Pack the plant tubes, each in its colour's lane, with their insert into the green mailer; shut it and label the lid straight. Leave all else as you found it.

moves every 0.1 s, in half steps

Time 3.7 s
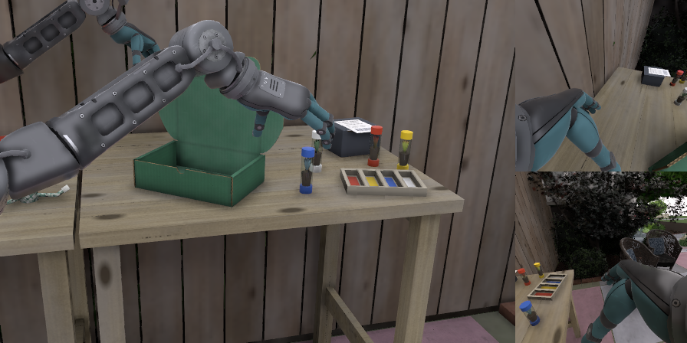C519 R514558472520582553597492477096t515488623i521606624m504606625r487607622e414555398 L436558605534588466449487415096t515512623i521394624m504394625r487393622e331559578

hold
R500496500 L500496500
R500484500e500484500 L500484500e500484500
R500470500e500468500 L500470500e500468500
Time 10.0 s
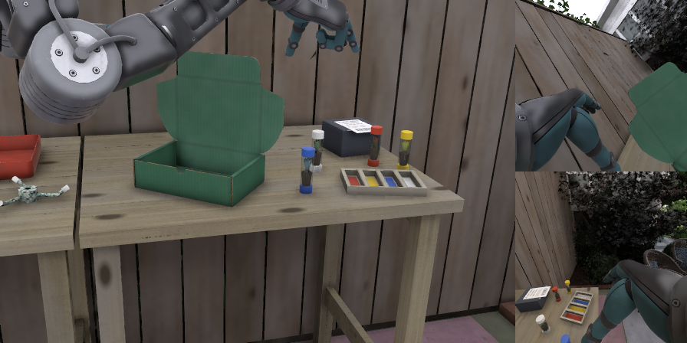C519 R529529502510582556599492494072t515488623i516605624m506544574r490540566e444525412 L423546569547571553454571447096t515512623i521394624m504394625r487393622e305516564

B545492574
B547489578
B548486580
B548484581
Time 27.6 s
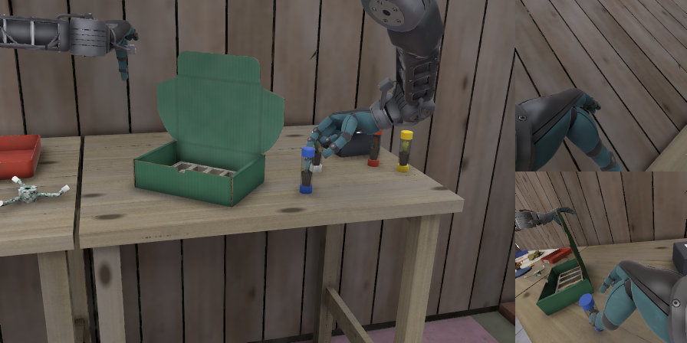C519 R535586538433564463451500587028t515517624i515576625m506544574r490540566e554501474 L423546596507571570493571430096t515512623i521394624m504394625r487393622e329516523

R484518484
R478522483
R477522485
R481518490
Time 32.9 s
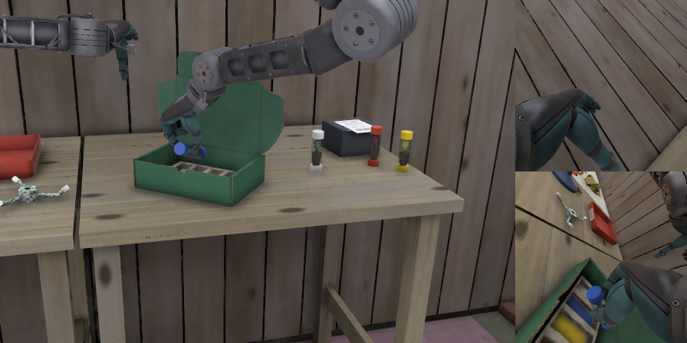C519 R463588539514594531409500542013t515526624i515564625m506545563r490543556e541511459 L423546596507571571493571430096t515512623i521394624m504394625r487393622e329516523

R500508500502500498500
R500518502504500498500
R498528502506502497500
R500536502509502495500
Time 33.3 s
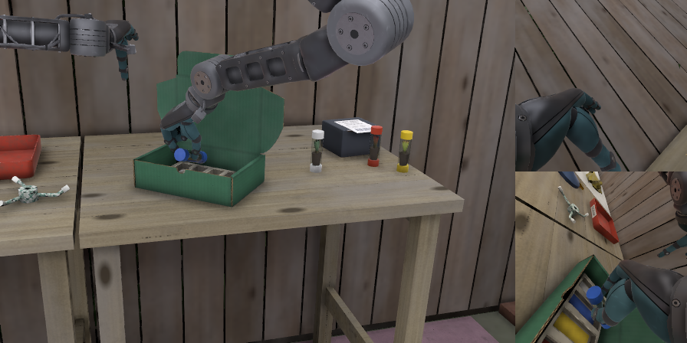C519 R463592540516593534410500543013t515526624i515564625m506545563r490543556e539513458 L423546596507571571493571430096t515512623i521394624m504394625r487393622e329516523

R500538502511502495500
R500534502511502495500
R500526502511500495500
R502522502511500495500
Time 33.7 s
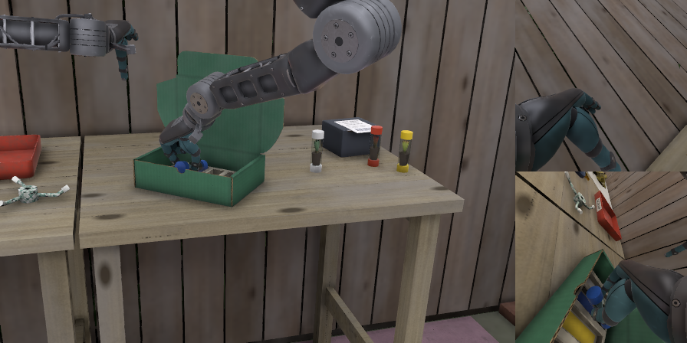C519 R463598540520589541410500543013t515526624i515564625m506545563r490543556e534516455 L423546596507571570493571430096t515512623i521394624m504394625r487393622e329516523

R502518502511500495500
R502514502511500495500
R500510500509500495500
R500506500506500497500
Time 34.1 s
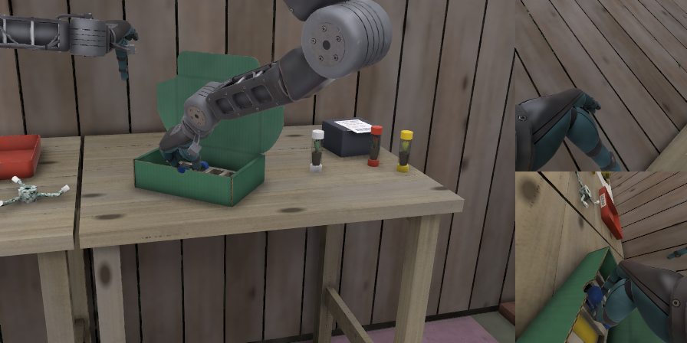C519 R463601541522585547410500543013t515526624i515564625m506545563r490543556e530517451 L423546596507571570493571430096t515512623i521394624m504394625r487393622e329516523

hold
hold
Rt500509498i501492498
R500502500t500503499i500497499
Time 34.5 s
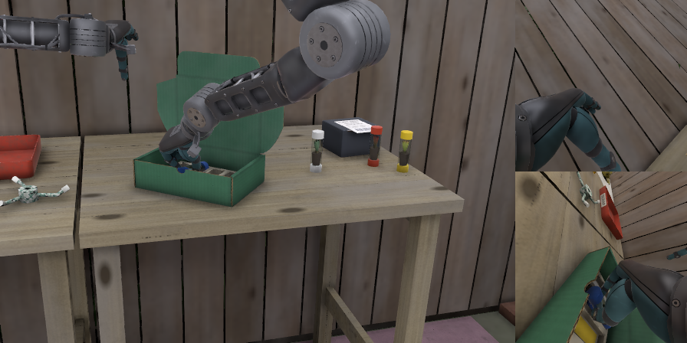C519 R463601541523585548410500543013t515526624i515564625m506545563r490543556e529518450 L423546596507571570493571430096t515512623i521394624m504394625r487393622e329516523

Rt500499500i500501500
Rt500497500i500503500
Rt500496500i500503500
hold
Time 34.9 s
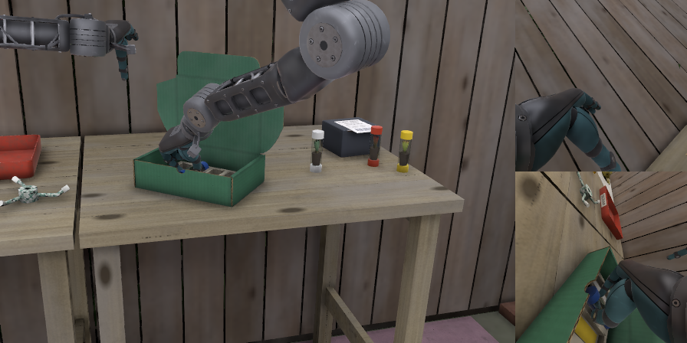C519 R463601541523585548410500543018t514523624i515567625m506545563r490543556e529518450 L423546596507571570493571430096t515512623i521394624m504394625r487393622e329516523

Rt500499500i500502500
hold
R500500500i500502500
R500494500
R500486500
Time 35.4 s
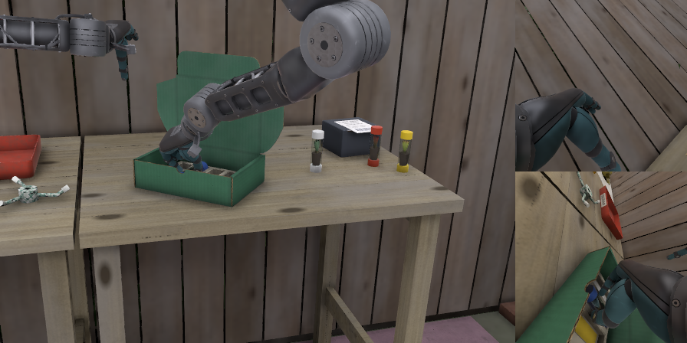C519 R463601541523585547410500543019t514523624i515569625m506545563r490543556e529517450 L423546596507571571493571430096t515512623i521394624m504394625r487393622e329516523

R506474499498504498500i500502500m500499504r500499503
R515464494498508498500m500498507r500498506
R532458481496514498500m500498508r500498507
R551458471494522497500m500500503r500498506
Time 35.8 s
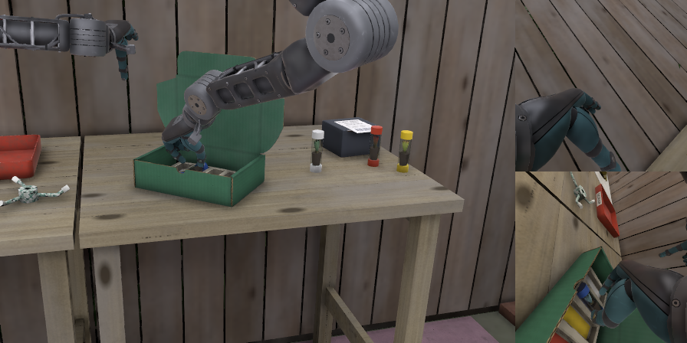C519 R467594539526585545412502548019t514523624i515571625m506543569r490541561e531514447 L423546596507571571493571430096t515512623i521394624m504394625r487393622e329516523

R568460463492530495500m500500502r500499504
R579464460490534495500m500500502r500500503e525444458
R587466461486536496500m500499503e532440469
R590468466486536498500m500500502e535440478
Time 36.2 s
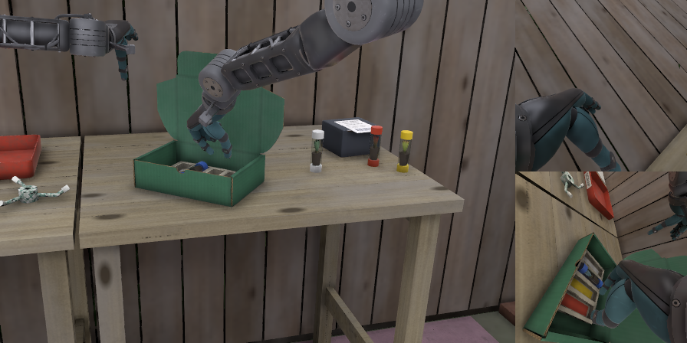C519 R484586531538587531426508567019t514523624i515571625m506543572r490540565e537502439 L423546596507571570493571430096t515512623i521394624m504394625r487393622e329516523

R588470467486536500500m500501502e538438486
R586472471484536502500
R587474477483536504500
R589476481483536506500
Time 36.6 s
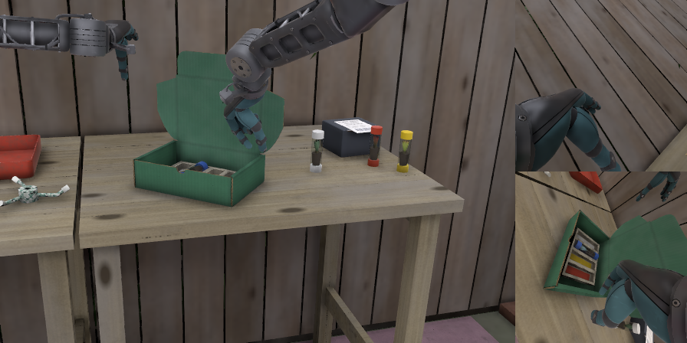C519 R502580524541590510446516583019t514523624i515571625m506543574r490541566e545489437 L423546596507571570493571430096t515512623i521394624m504394625r487393622e329516523

R590480484483534508500m500500501
R590482490483532510500
R589484494484532514500
R589486500484530516500
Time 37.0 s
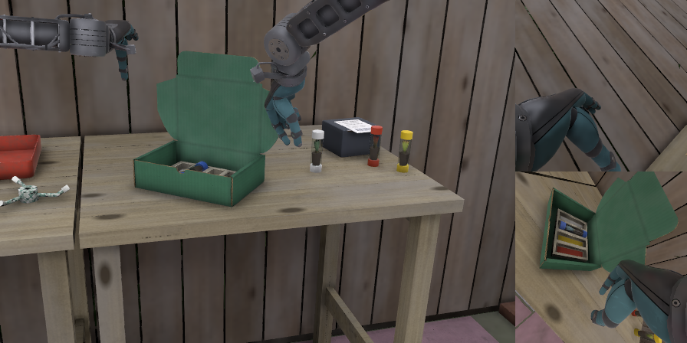C519 R519577521536593492463522590019t514523624i515571625m506543574r490541566e555474442 L423546596507571571493571430096t515512623i521394624m504394625r487393622e329516523

R588490504486530521500
R585494509487530523500
R585496513489528525500
R582498519493528525500
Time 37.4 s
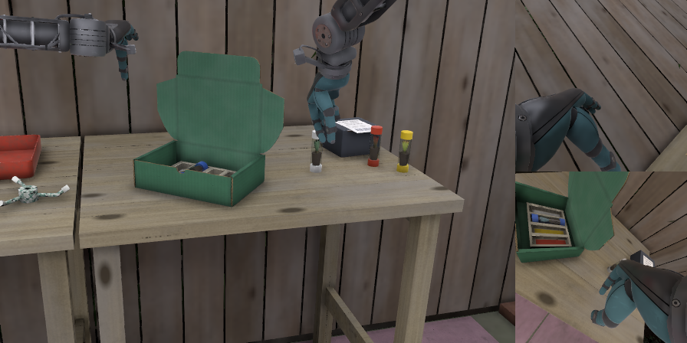C519 R539575522515596475481528594019t514523624i515571625m506543574r490541566e558464446 L423546596507571571493571430096t515512623i521394624m504394625r487393622e329516523

R580498523495528528500
R576502524497528528500
R573504530501526528500
R569508532505526529500
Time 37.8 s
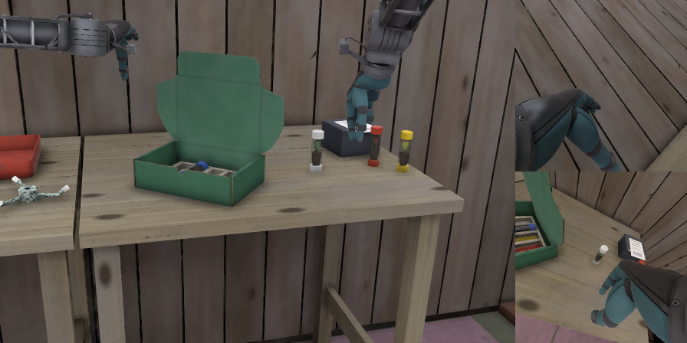C519 R552575527494596472493528596019t514523624i515571625m506543574r490541566e558469446 L423546596507571571493571430096t515512623i521394624m504394625r487393622e329516523

R567508531507526529500
R563508531509526529500
R561510535511528527500
R559512535511528525500
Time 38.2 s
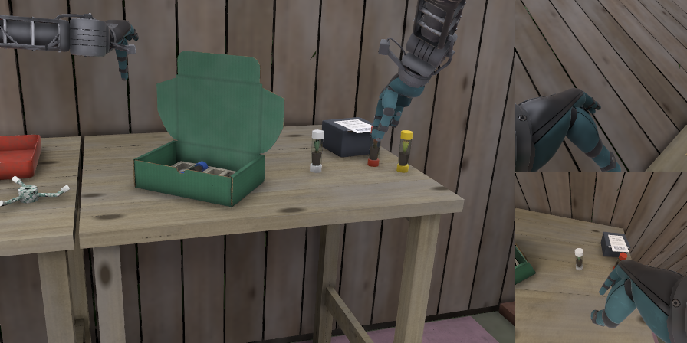C519 R565576534469593480506523597019t514523624i515571625m506543574r490541566e555482448 L423546596507571570493571430096t515512623i521394624m504394625r487393622e329516523

R556512536514528524500
R554512536516528522500
R553512534516528520500
R549514533516528520500
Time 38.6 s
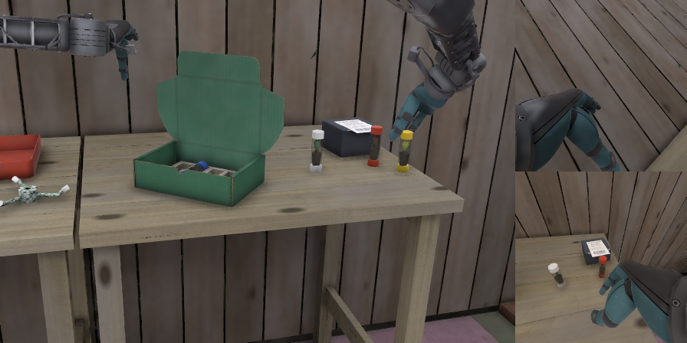C519 R578579544449586500525515596019t514523624i515571625m506543574r490541566e552495454 L423546596507571570493571430096t515512623i521394624m504394625r487393622e329516523

R548514535516530518500
R546514535516532516500
R545512533517532514500
R543512533519532512500
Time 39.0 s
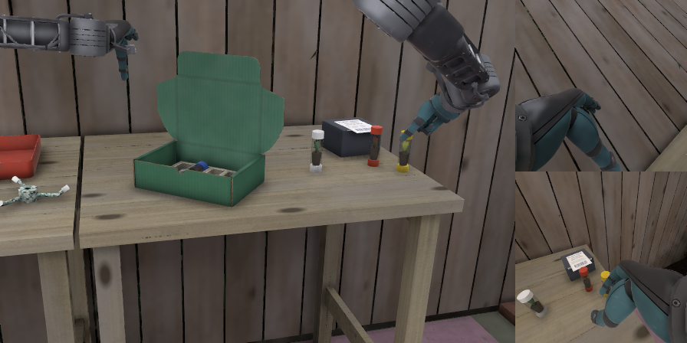C519 R587581552441577522544508589019t514523624i515571625m506543574r490541566e549505463 L423546596507571571493571430096t515512623i521394624m504394625r487393622e329516523

R541512533519534512500
R539514532517534510500
R535512530515532508500
R531510528513528507500
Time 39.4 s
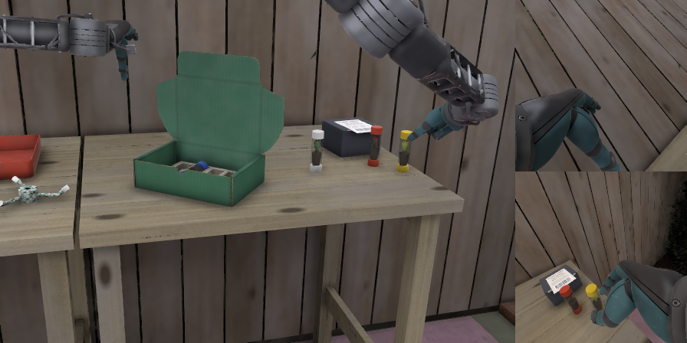C519 R594583559442569543562502579019t514523624i515571625m506543574r490541566e545511470 L423546596507571571493571430096t515512623i521394624m504394625r487393622e329516523

R522508519510520505500
R517504514506514503500
hold
hold
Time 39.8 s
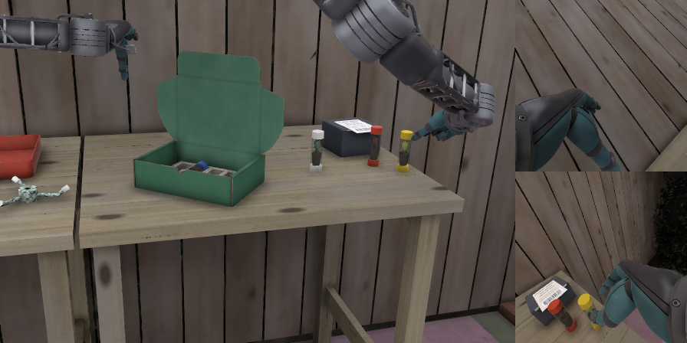C519 R599584563447564555572500570019t514523624i515571625m506543574r490541566e543514473 L423546596507571571493571430096t515512623i521394624m504394625r487393622e329516523

hold
R495506506t501493500i500506500
R491512511
R484520518
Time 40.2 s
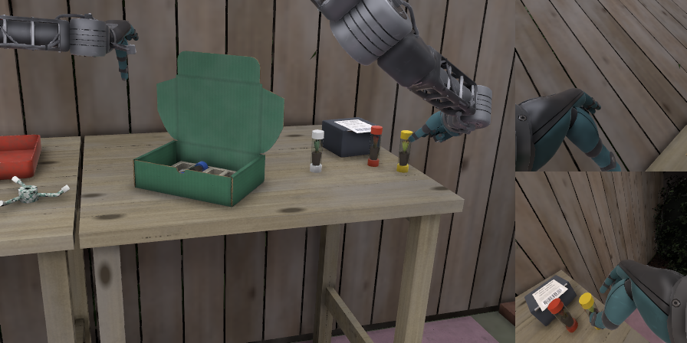C519 R597586565447564555572500570027t515518624i515576625m506543574r490541566e543514474 L423546596507571571493571430096t515512623i521394624m504394625r487393622e329516523

R484524520
R481524522
R484520520
R486518515500502500500
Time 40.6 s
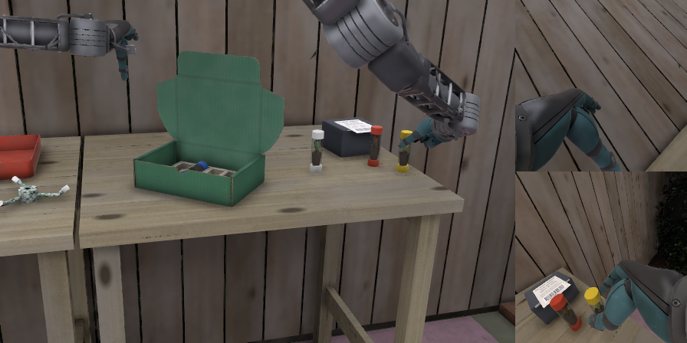C519 R594590569447564555572500570029t515516624i515577625m506543574r490541566e541517479 L423546596507571571493571430096t515512623i521394624m504394625r487393622e329516523

R491512511
R495506506
hold
hold
Rt500505500i500496500
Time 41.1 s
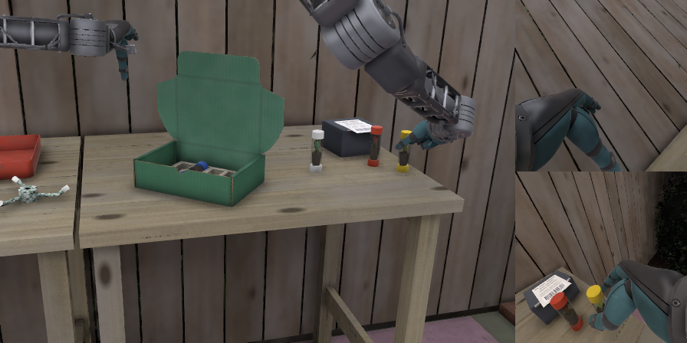C519 R593592570447564555572500569029t515516624i515577625m506543574r490541566e540517480 L423546596507571570493571430096t515512623i521394624m504394625r487393622e329516523

hold
Ri500496500
Rt500503500i500496500
Rt500503500i500496500
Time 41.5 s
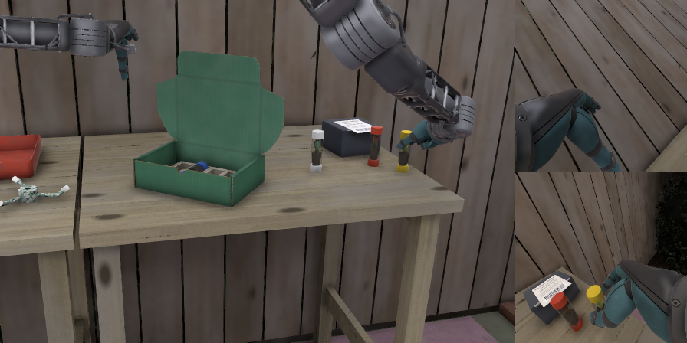C519 R593592570447564555572500569022t515521624i515573625m506543574r490541566e540517480 L423546596507571570493571430096t515512623i521394624m504394625r487393622e329516523

Ri500496500
Rt500503500i500496500
Rt500503500i500496500
Ri500496500
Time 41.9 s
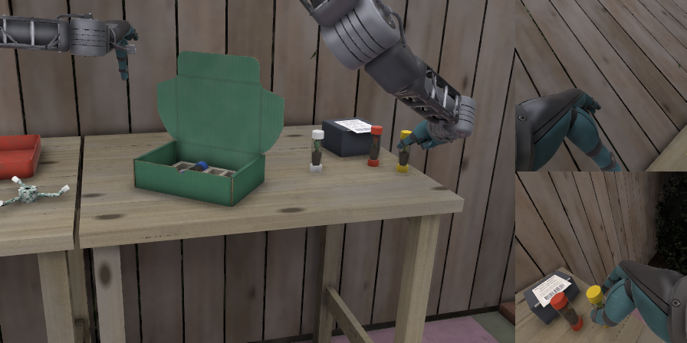C519 R593592570447564555572500569016t516525624i515568625m506543574r490541566e540517480 L423546596507571571493571430096t515512623i521394624m504394625r487393622e329516523

Rt500498500i500496500
Ri500496500
Ri500495500
Ri500495500
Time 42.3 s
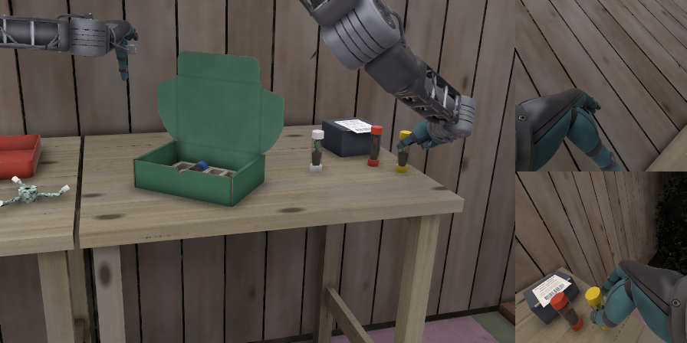C519 R593592570447564555572500569016t515522624i515564626m506543574r490541566e540517480 L423546596507571571493571430096t515512623i521394624m504394625r487393622e329516523

Ri500495500
Rt500502500i500498499
Rt500508499i501495498m500500498r500500499
Rt500512498i501492497m500500497r500500497
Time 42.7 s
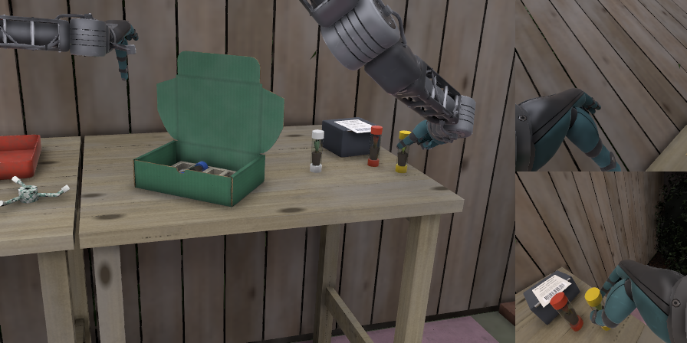C519 R593592570447564555572500569015t515523624i515562625m506543574r490541565e540517480 L423546596507571570493571430096t515512623i521394624m504394625r487393622e329516523

Rt501513498i502490497
Ri502489497m500500497r500500497
R498494500m500500497r500500497
R496486500500498500500m500500497
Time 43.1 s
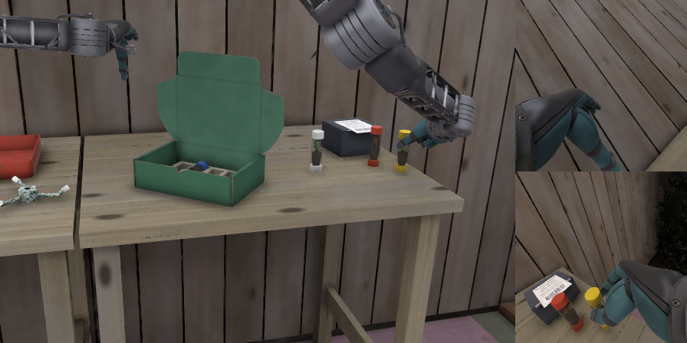C519 R593591570447564555572500569014t515524624i516562625m506544570r490541561e540517479 L423546596507571571493571430096t515512623i521394624m504394625r487393622e329516523

R492474495500494496500m500500497r500501497e509488469
R485468488503490494500
R470462479503482490500m500500497r500501497
R455460471504474486500
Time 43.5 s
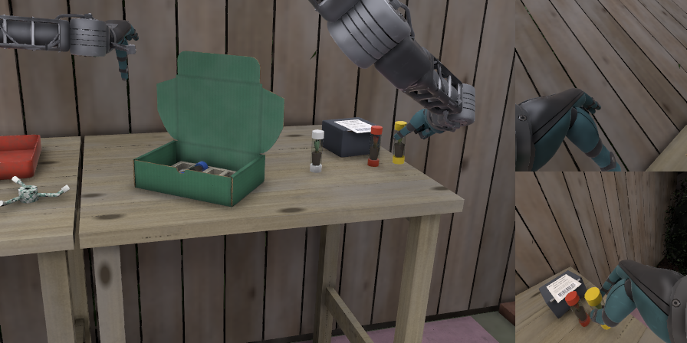C519 R588584567445567551565495576014t515524624i516562625m507544567r490542558e541515471 L423546596507571570493571430096t515512623i521394624m504394625r487393622e329516523

R446458462504470482500m500500497r500501497
R441458453504468480500
R436458445504468478500
R434458442504468478500m500501498e493462421
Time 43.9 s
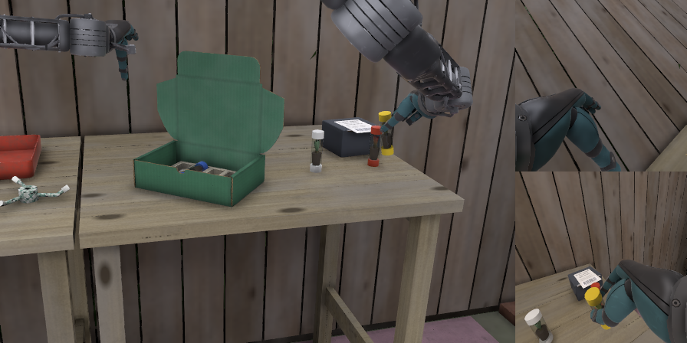C519 R575576556446574540544484588014t515524624i516562625m507544564r490543556e540510454 L423546596507571570493571430096t515512623i521394624m504394625r487393622e329516523

R432462440504468478500e492456423
R430462442504468478500
R428466442504470478500
R428468444502470478500
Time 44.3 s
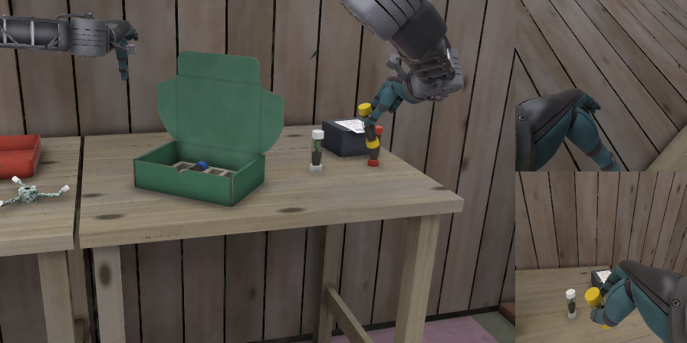C519 R561568543451582531520476595014t515524624i516562625m507545563r490543556e538501439 L423546596507571570493571430096t515512623i521394624m504394625r487393622e329516523

R425474448503470476500
R425476452503470476500e479458449
R423482453505470476500e475462453
R422484457505470476500
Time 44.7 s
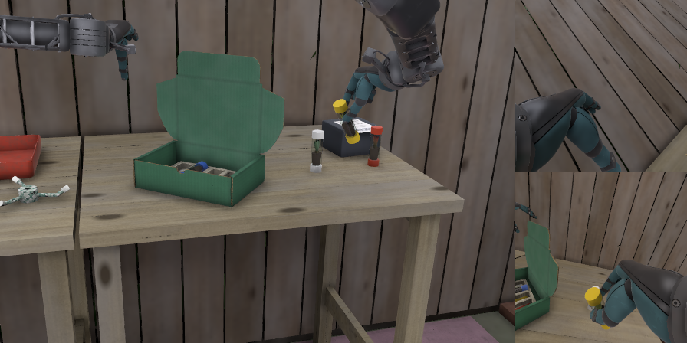C519 R545564532461589524495472596014t515524624i516562625m507545563r490543556e533492427 L423546596507571570493571430096t515512623i521394624m504394625r487393622e329516523

R422490463505470476500
R421494469503470476500e461488466
R420498473503470476500e449506470
R418502477505472476500e437518473
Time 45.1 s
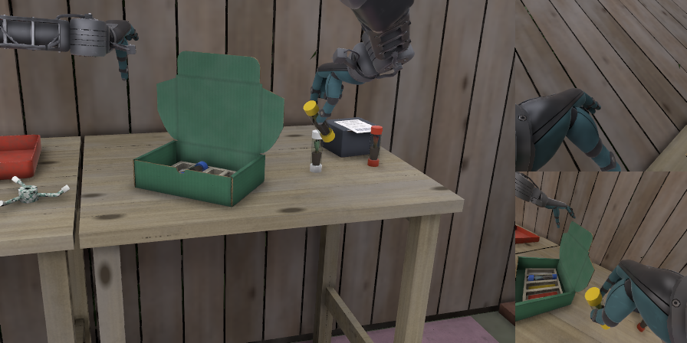C519 R529563526473594519469473591014t515524624i516562625m507545563r490543556e525489419 L423546596507571570493571430096t515512623i521394624m504394625r487393622e329516523

R417508483505472474500e432524478
R419514487505472474500e447516484
R418518493505470474500e475504491
R418522497505470476500
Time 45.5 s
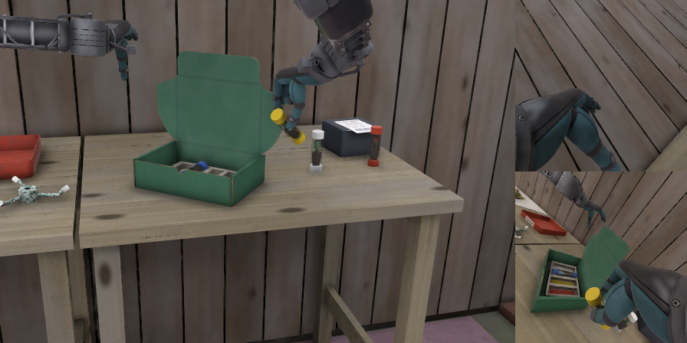C519 R512566523487597519446477581014t515524624i516562625m507545563r490543556e514492416 L423546596507571571493571430096t515512623i521394624m504394625r487393622e329516523

R417526505507472477500
R416532511507472477500
R416536517507472475500e510522517
R415540521507472475500
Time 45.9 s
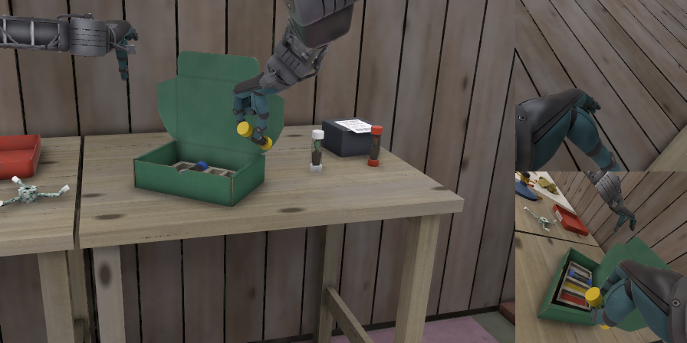C519 R495573525501597523427485567014t515524624i516562625m507545563r490543556e515495417 L423546596507571571493571430096t515512623i521394624m504394625r487393622e329516523

R417546525507470477500
R416550529505470476500t502512497i501490497
R424550532505474476500e448568535
R432546531504478480500e446560534
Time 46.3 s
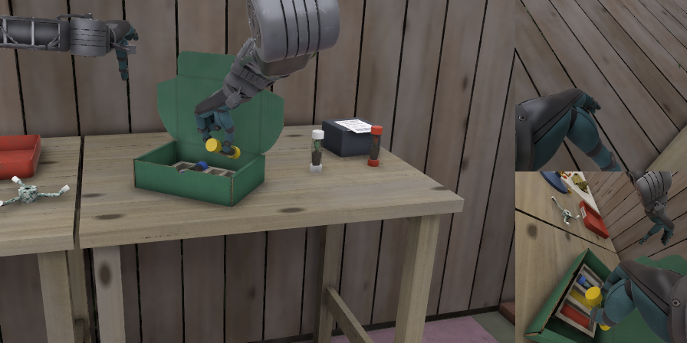C519 R478584532512595528414496551014t516524624i515562625m507545563r490543556e508508424 L423546596507571571493571430096t515512623i521394624m504394625r487393622e329516523

R449534525504482486500e461542528
R468522519503488490500
R485512508
hold
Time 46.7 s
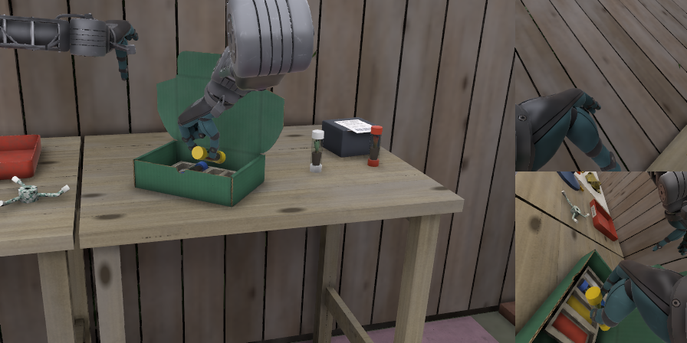C519 R472588535516594531410501544014t517524624i515562625m507545563r490543556e501514428 L423546596507571571493571430096t515512623i521394624m504394625r487393622e329516523

hold
hold
R500508500502498500500
R500518502506498499500
R498528502508498497500
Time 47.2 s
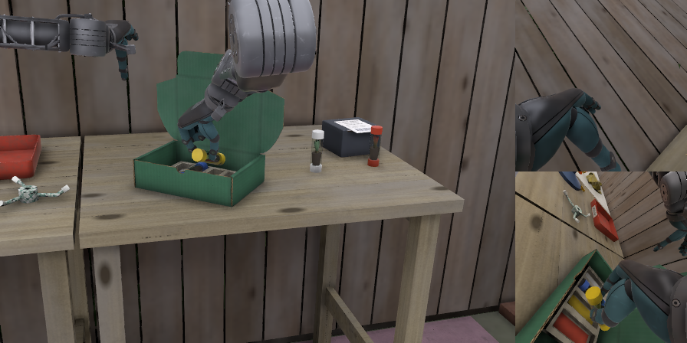C519 R472590535515593532410500543014t517524624i515562625m507545563r490543556e502515428 L423546596507571571493571430096t515512623i521394624m504394625r487393622e329516523

R496532502510496497500t500511498
R496534504511496495500
R498532504513498495500
R498526504513498495500
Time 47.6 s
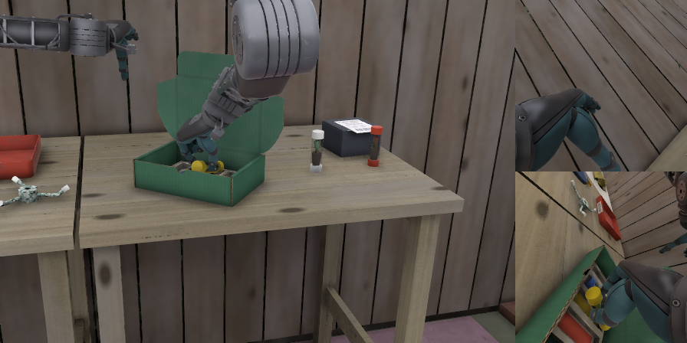C519 R472595536517591539409499542014t516524624i515562625m507545563r490543556e503515430 L423546596507571571493571430096t515512623i521394624m504394625r487393622e329516523

R500522502511498495500
R502516502511500495500
R500514502509500495500
R500510500507500495500
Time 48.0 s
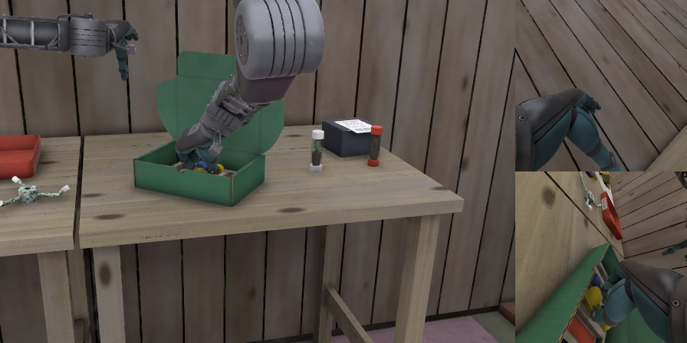C519 R472600537520586546409499541014t516524624i515562625m507545563r490543556e504515430 L423546596507571571493571430096t515512623i521394624m504394625r487393622e329516523

R500506502506500497500
R500504500
R502502500
hold
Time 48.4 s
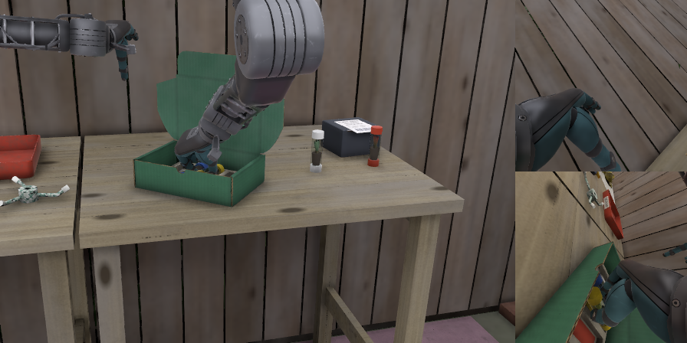C519 R472601537521584549409499541014t516524624i515562625m507545563r490543556e504515430 L423546596507571570493571430096t515512623i521394624m504394625r487393622e329516523

hold
Rt500506499i501495499
Rt500499500i500499500
Rt500498500i500502500
Rt500495500i500504500
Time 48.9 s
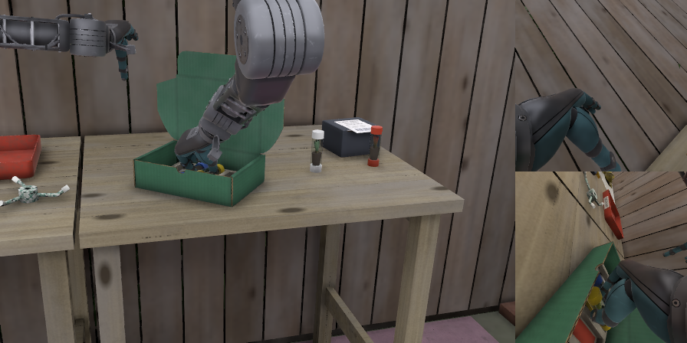C519 R472601537521584549409499541016t515523624i515564626m507545563r490543556e504515430 L423546596507571570493571430096t515512623i521394624m504394625r487393622e329516523

Rt500495500
hold
Rt501500500i500502500
Rt501502500
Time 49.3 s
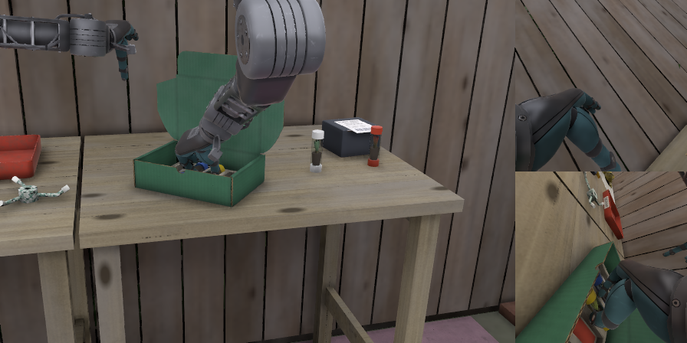C519 R472601537521584549409499541021t516520624i515567626m507545563r490543556e505515430 L423546596507571570493571430096t515512623i521394624m504394625r487393622e329516523

R498496500t500503500
R498490500
R502478498i500504500m500499503r500499503e489494489
R507466495498502502500m500499507r500498506e490486483
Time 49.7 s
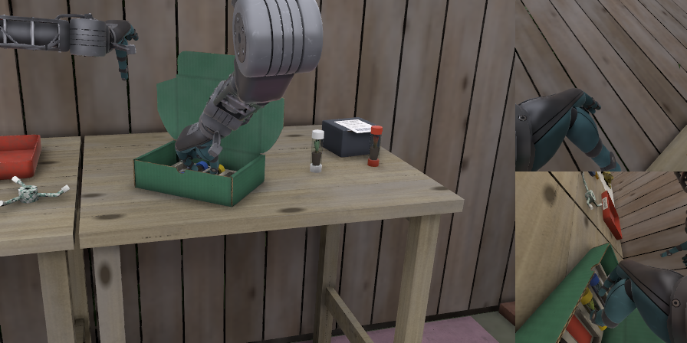C519 R472598536521585549409499541019t516522624i515569626m507544564r490542557e504515429 L423546596507571571493571430096t515512623i521394624m504394625r487393622e329516523

R518454484491504505500m500498507r501497507
R533446471487508509500i500501500m500499507r500499506
R552442461481510512500m500500505r500500504
R567440453476512516500r500500503e559442472
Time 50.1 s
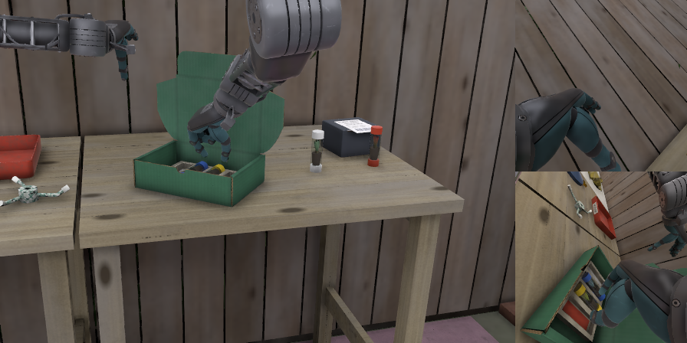C519 R478588531518590540411498545020t516522624i515571626m507543572r490540564e508507423 L423546596507571570493571430096t515512623i521394624m504394625r487393622e329516523

R579444456474514519500t499501500r500500502e572438482
R585448461472514521500e581436493
R588454471471514523500e584438505
R589460481471514523500m500500501e577446514
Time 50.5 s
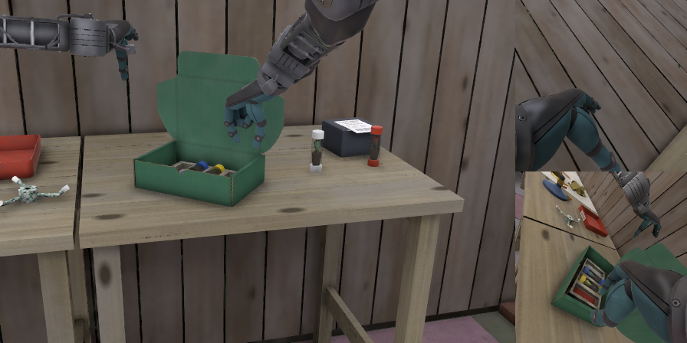C519 R498576521506598517417495556019t515523624i515571626m507543573r490540566e524494422 L423546596507571570493571430096t515512623i521394624m504394625r487393622e329516523

R591468492473516523500e564460521
R593474500473516525500e552478526
R593480510475516525500
R590486520475516525500
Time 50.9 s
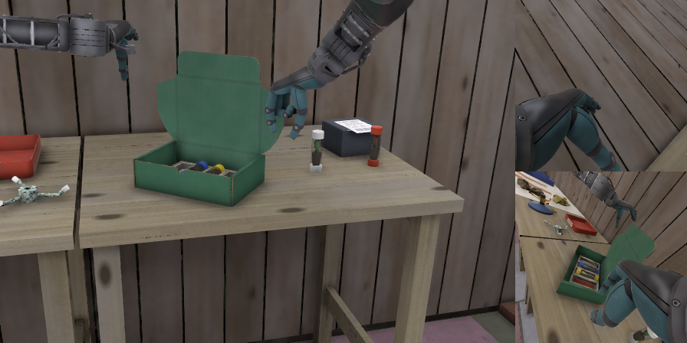C519 R514571521491600500424493565019t515523624i515571626m507543574r490540566e536488427 L423546596507571570493571430096t515512623i521394624m504394625r487393622e329516523

R587492530477516526500
R586498538477516528500
R584504543479518528500
R577510551479518526500
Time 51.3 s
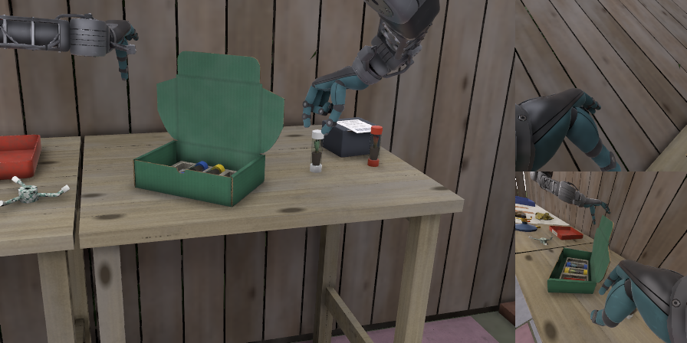C519 R534570529468594485436491576019t515523624i515571626m507543574r490540566e543495439 L423546596507571571493571430096t515512623i521394624m504394625r487393622e329516523

R570514560481520526500
R563518569481520526500
R556524575481522526500
R548528578481522524500
